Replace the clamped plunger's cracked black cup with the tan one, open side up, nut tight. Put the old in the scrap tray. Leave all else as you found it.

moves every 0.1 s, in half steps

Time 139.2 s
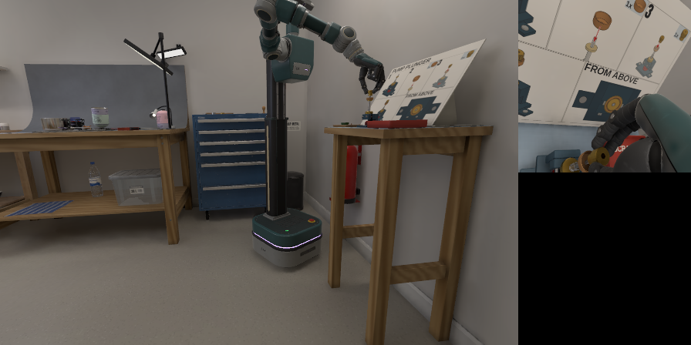C512 R609472495500600500592500460012t514533624i523559625m506560625r490543556l478542551e512387509

R502504504
hold
hold
hold
R499508504
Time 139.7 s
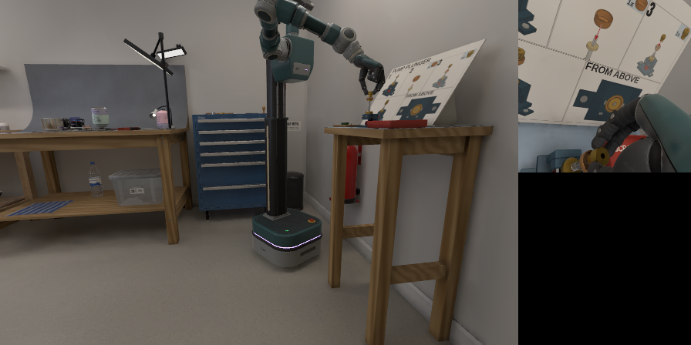C512 R609472495500600500592500460012t515533624i523559625m506560625r490543556l478542551e512387509

R499516504
R500514506
R503504508501508501500t500510497i500496499m500495498
R505502510501538501500e501538496
R503502508501570501500t501512497i499495499m500494498e504562493
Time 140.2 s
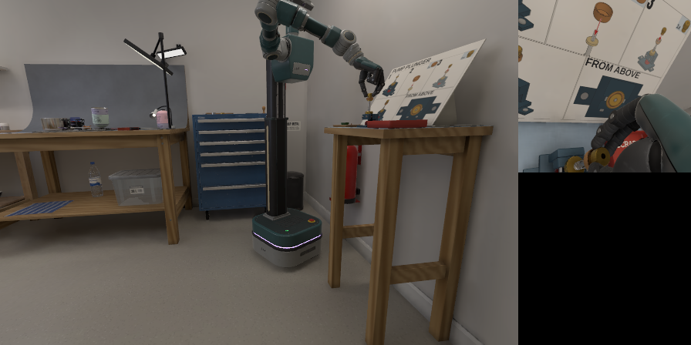C512 R609474496500600501587501452012t514532624i524558625m506560625r490543556l478542551e512390509

R503502505500594500500t502514496m500493497
R503502505500606500500t503514496m500491497
R504502504500612500500i499495498m500491496
R504502504500614500500
R503502505500614500500
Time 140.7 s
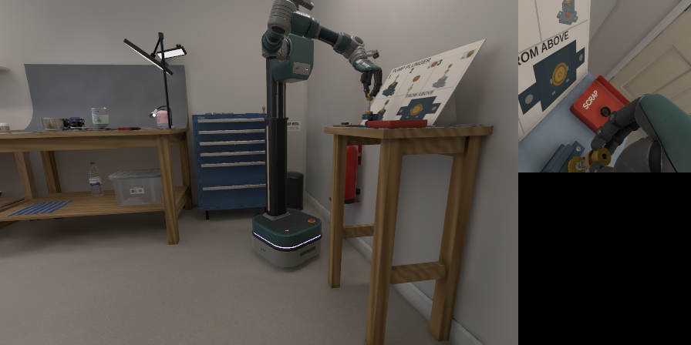C512 R610474496501600501518500402011t514533624i523557625m506561626r490543556l478542551e526399508

R502502504501614501500e601510515
R502502504501614501500
R502502504500614503500
R500502506501612501500e590502529
R500502506501612501500
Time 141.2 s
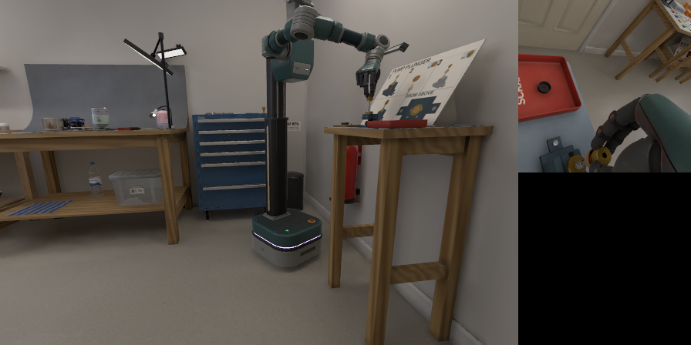C512 R610474495501600500428500430011t515534624i524558625m506561625r490543556l478542551e548402514

R502500504501614501500
R500502506503614500500
R500502506503614500500e560502532
R500502506500614500500
R500498506500614500500
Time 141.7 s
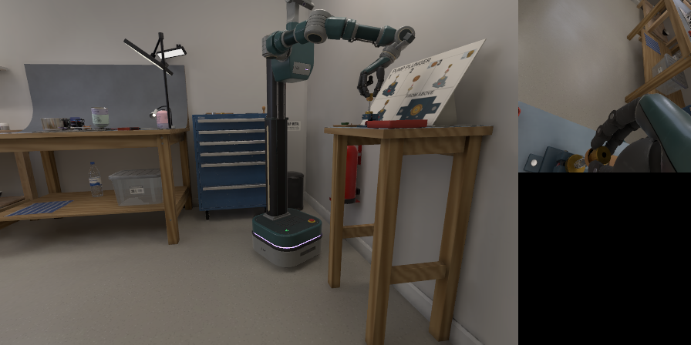C512 R609474495500600499402500521011t515534624i524559625m506561625r490543556l478542551e563404521

R498500506501612499500
R498500506501612499500
R499500507501612499500
R499500507501612499500
R499500507501612499500
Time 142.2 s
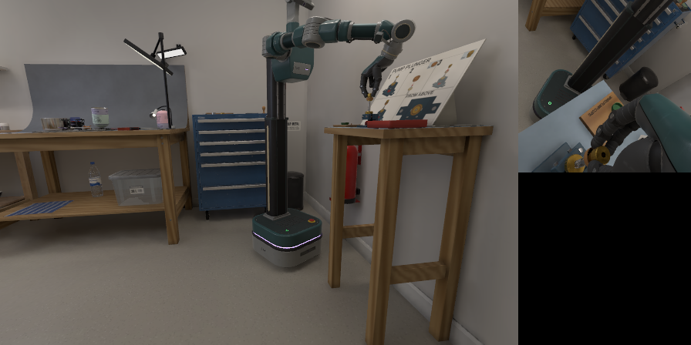C512 R609475495500600499462501593011t516534624i524559625m506560625r490543556l478542551e557410518

R499500507501612499500
R499500507501614499500
R500498506501614499500
R500498506503612500500
R502498507501612499500
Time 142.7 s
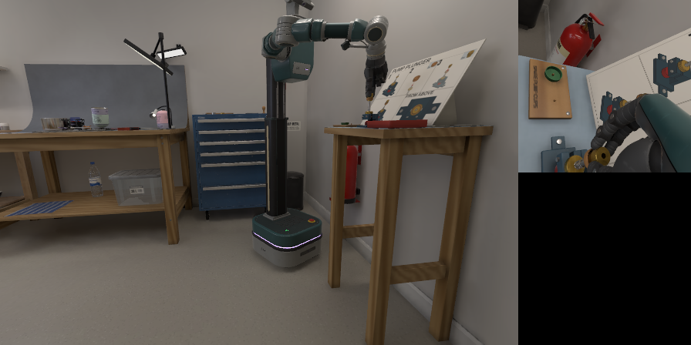C512 R609475496499600500556501583011t516533624i524558625m506560625r490543556l478542551e527411509

R502500507500612500500
R503498505500604497500
R505498507501592499500e446452500
R505500507500580500500
R503500505500556500500
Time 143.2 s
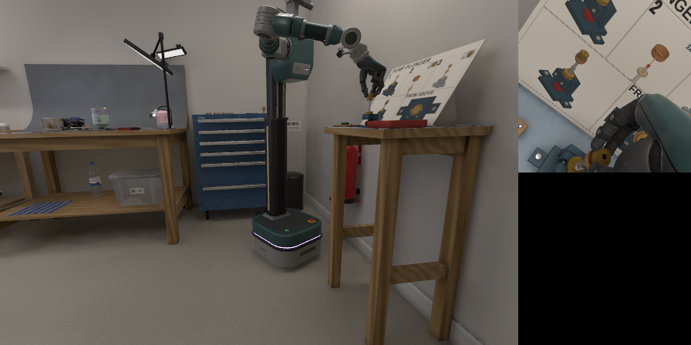C512 R609475496499600501599500512011t514532624i524557625m506560625r490543556l478542551e509402508

R503498505499526499500
R502500504e513464501
hold
hold
hold
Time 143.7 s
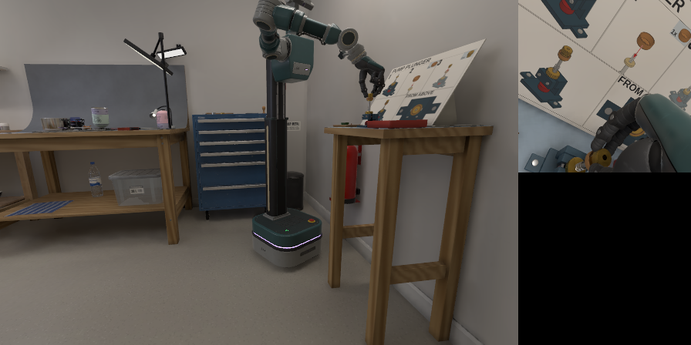C512 R609475496501600501600499501011t514532624i523556624m506560625r490543556l478542551e510395508

R502496504t502510497i500499499m500495498
R503492505499492501500t501502500i500499500m500499500
R503492505499468501500t500499500i500501500m500501500e500546497
R502494504499440501500t500499500i500502500m500501500
R497498500497420500500t500500499i500503500m500502499e521586500
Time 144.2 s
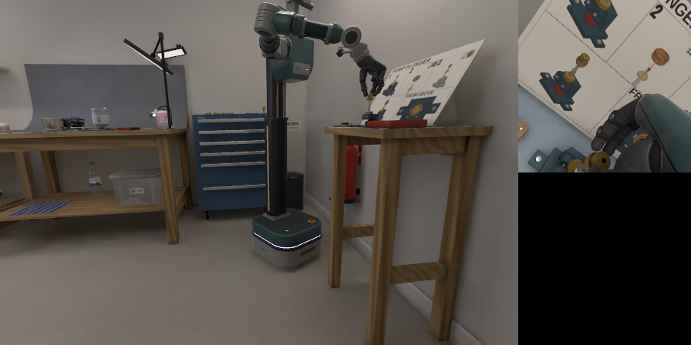C512 R609474497500600501596500527016t514529625i523558624m506561625r490543556l478542551e510401508

R499498499497402500500t500499499i500503500m500503499
R499502499499390501500t500497499i500506501m500505500r500499502l500499501
R503498500500384500500t500497500i500506501r500500504l501497503
R501500501500382500500t501498500i500506501r500499504l501498505
R499498501499382501500t501500500r500498506
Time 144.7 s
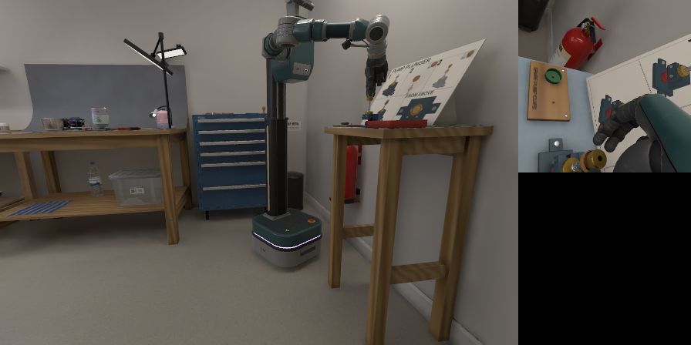C512 R609474496501600500535499594025t515526624i523565625m506566625r490542560l479539555e531412510

R499498501497382503500t501501500r500498505l500500502
R499498501497382503500r500499504l500500502
R500498503499382501500
R499498504499382501500r500500502
R500496503497384503500l500500502
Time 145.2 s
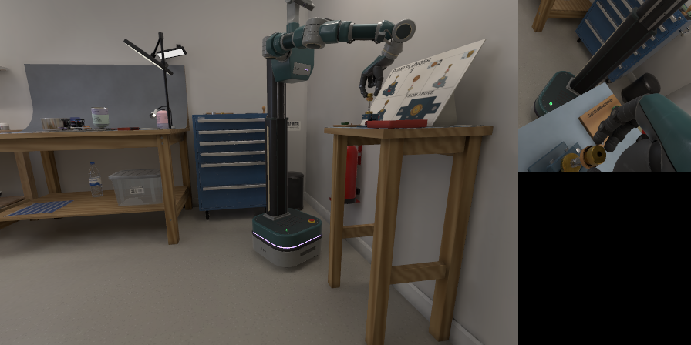C512 R610474496501600501440500580025t515526624i523566625m506566625r490540565l478539557e559410519

R499496501497384503500
R500496503497382503500
R499496501496382502500l501500501
R500496503496384502500
R500496503499386501500
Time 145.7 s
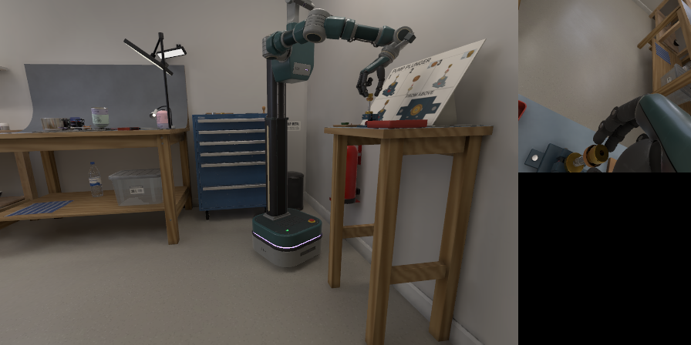C512 R610474495501600500400501492025t515527624i523566625m506566625r490540566l479539559e560404519

R502498504499386501500
R502498504497386500500
R500498506497386500500
R500498506499386501500
R500498506500386500500
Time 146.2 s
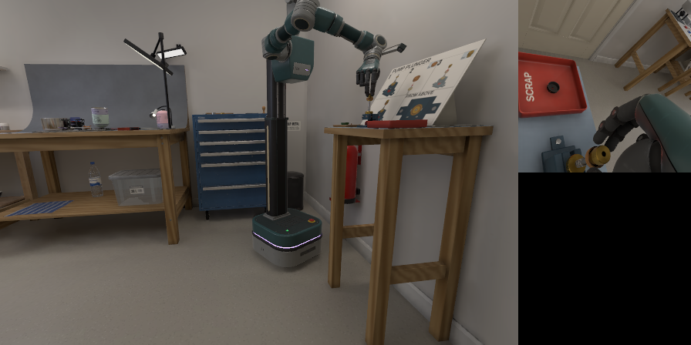C512 R610474496500600500453500412025t515527624i523566625m506566625r490540566l479539559e547394514

R500498506500386500500
R500498506499386499500
R500498506499386499500m501500500
R499498504499386499500e409486491
R497498503500386500500
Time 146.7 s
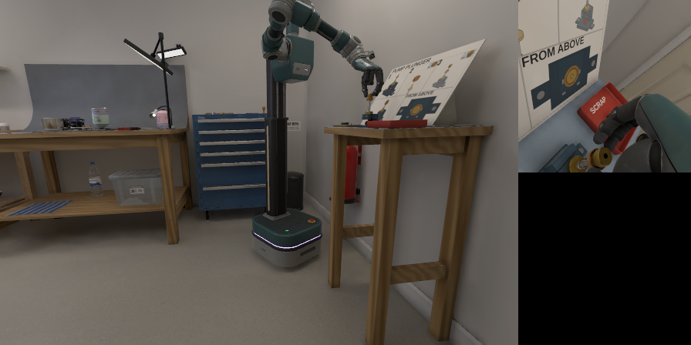C512 R610474497500600500549500413025t515527624i523566625m507567625r490540566l479539559e525388509

R499498501500392500500
R499498501501412499500
R501498501500434497500e478482504
R501498501500446497500
R501498501500448500500
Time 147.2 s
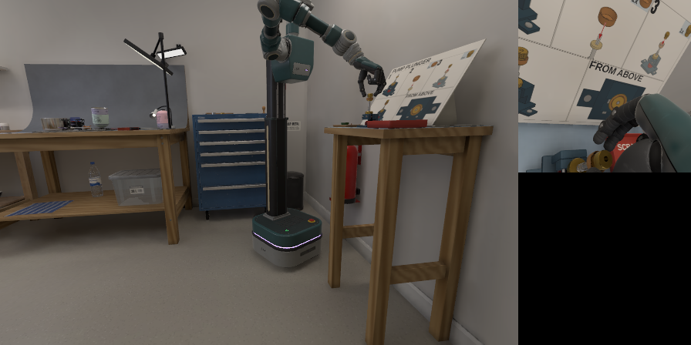C512 R609474497500600500593500462025t515527624i523566625m507567625r490540566l479539559e515384510

R500498500500464500500
hold
hold
hold
hold
Rt500504500i500495500m500495500
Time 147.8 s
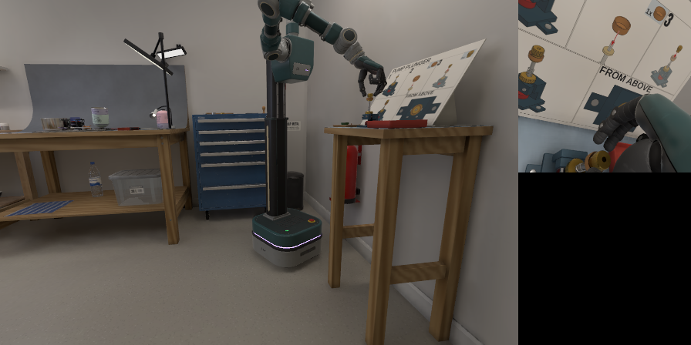C512 R609474497500600500596500473025t515527624i523566625m507566625r490540566l479539559e516382510

Rt500505500e494510498
R500498503500502500500i500495500m500495500
Rt500504500i500495500m500495500e490518496
R502500504499504499500t500499500i500495500m500494500
R499500504500508500500i500494500m499500500e490522496
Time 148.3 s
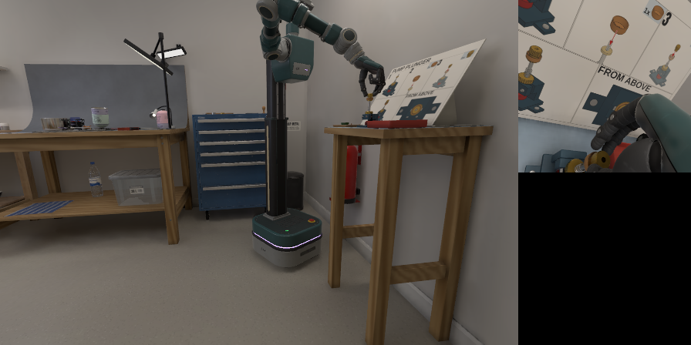C512 R610474496500600500596500471014t515530625i524558626m507560626r490540566l479539559e514385510

R499500504500526500500i500494500e486534495
R499502504501548501500i500494500e483556493
R502500504500562500500t500502500i500498500m500497499e495558493
R501498501500576500500t500508498i499497498m500493498r500500499l500500499
R501500501500594500500t501514496i498495497m500490496r500500497l500500497
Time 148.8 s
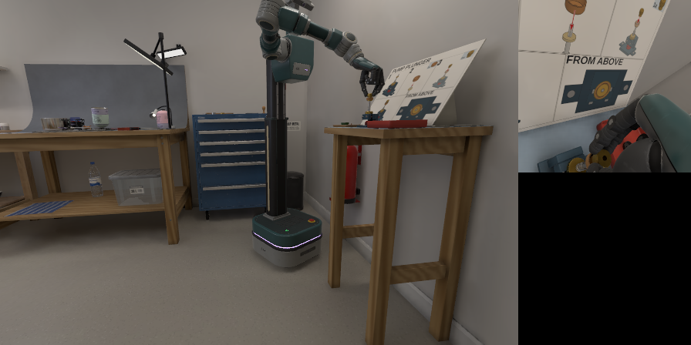C512 R610474496500600501571501430010t515532624i524553625m506562626r490540566l479539559e513395508

R501500501500610500500t501516494i498493496m500488495
R500500503499616501500t501514495r500500497
R500500503499616501500m499488495r500500497l501501498
R499498504501616501500t501513496i499495498l501501498e603512514
R498498506501616501500m499487495r500500497l501501498
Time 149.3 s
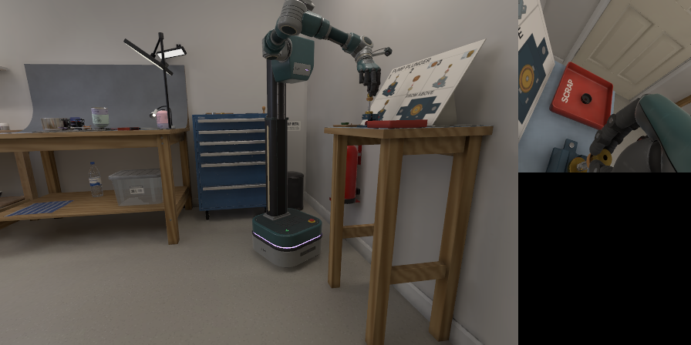C512 R610474495501600500480500402008t516535623i523552624m506562626r490540561l479540555e533399509

R498498506503616503500r500500497l500500498
R498500509503614503500e591510527
R498500509503614503500i498494498r500501497l500500498
R498500509501614501500
R499500510503616500500e573498533
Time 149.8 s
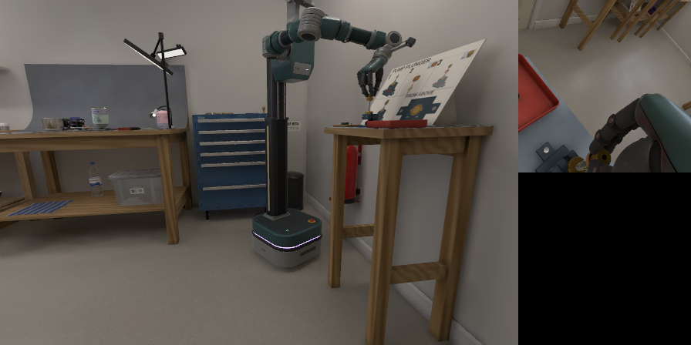C512 R610474494500600499407499464008t517535623i524553625m507562626r490541557l479540552e553403516

R499500510504616498500t499512496i498493497r499501499l500501499e564496533
R501498511503616497500e550520525
R502500513504614498500
R502500513504614498500r500501499l500501499
R505500512503614497500
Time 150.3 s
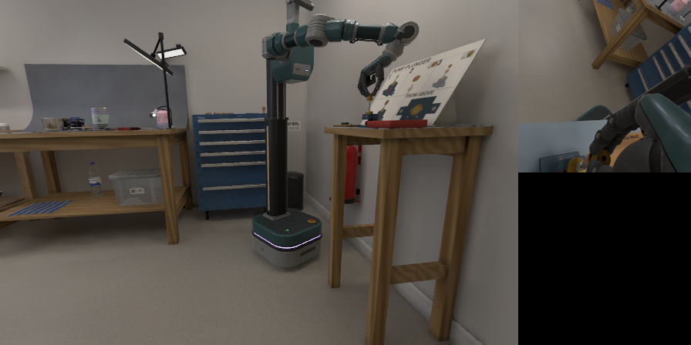C512 R608474494499600499419499559008t517534624i523553625m507561626r490542556l478542551e563407521

R505500512501614496500
R506498511501614496500
R508498509503616497500t497514495i499495498m499489495r500501500
R508498509503616497500
R509498508501616496500
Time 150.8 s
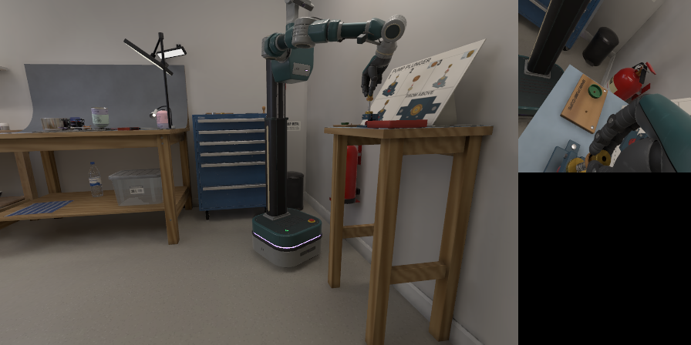C512 R608474496498600500504500600008t517533624i524552624m507560626r490543556l478542551e548412514

R507498507498616496500
R509498505500618497500
R509498505501618496500
R509498502500616494500
R509496502500608494500i499497499e413468498
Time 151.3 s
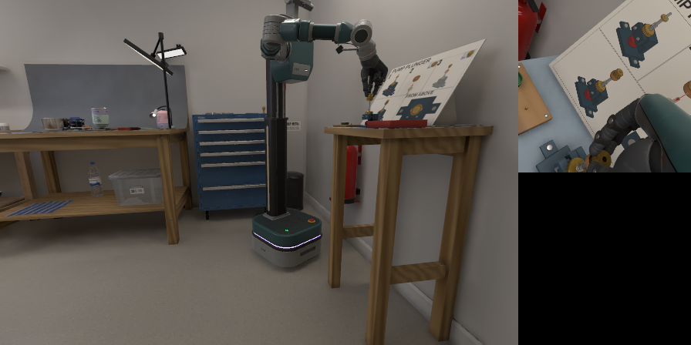C512 R609474497498600500586501551008t516533624i524551624m507560626r490543556l478542551e517411508

R509496502500596497500e445436499
R509498502500586497500
R504498501500562497500e496418502
R501496501500530497500
Rt499516495i500499500
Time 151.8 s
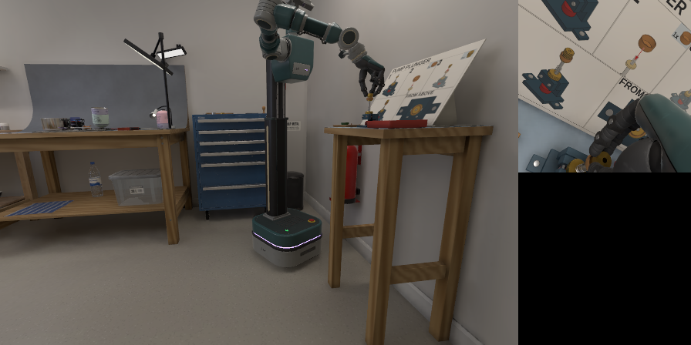C512 R609474497499600500600501501008t515532624i523550624m507560626r490543556l478542551e511394509

R501498501
hold
Rt499512497m499493497
Rt500503499i499500500m500498499
R503498500499492499500t500499500i500501500m500501500
R501498499500466500500t500498500i500502500
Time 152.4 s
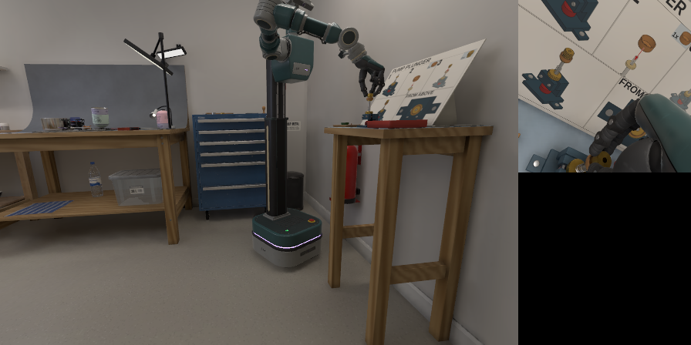C512 R609474497500600500600500503010t515531624i523551625m507561626r490543556l478542551e511394509

R499498499500438500500t500498500i500502500m500502500
R499498499500418500500t499498500i500503500m500503500
R500498500499402499500t499495500i500509500m500506500r500499502l500499501
R501498501499390499500t499495500i501513500r500497503l500499503
R501498501500384500500i500514499m500503499r500498506l501498506
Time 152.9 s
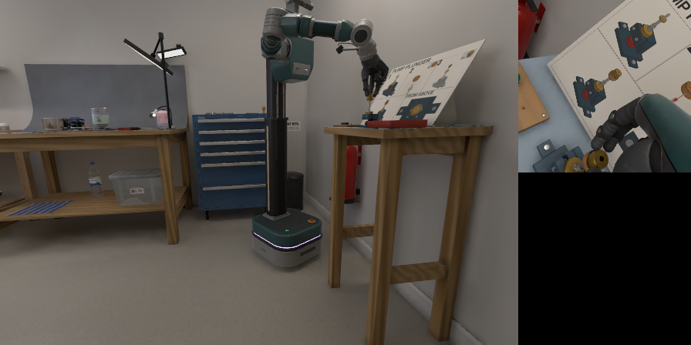C512 R609474496499600499574501567023t515526624i524561625m507567626r490542558l478541552e521406508

R500498503500382500500t500501500i500507500r500499504l500499504
R500498503500382500500i499501500r500500503
R499498504500382500500i500498501r500500502l500500502
R500498506501382501500r500500502
R502498504501382501500r500500502
